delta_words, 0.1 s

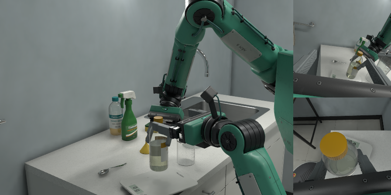R 29 437 1094, -31 70 -64, -90 0 43, 61. L 66 283 847, -59 7 81, 80 -8 59, 110. Camera 594, -1 26 97, 100 2 0

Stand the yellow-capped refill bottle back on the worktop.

R left 23 away 12 cw 4 close 4 L right 1 tipaway 0
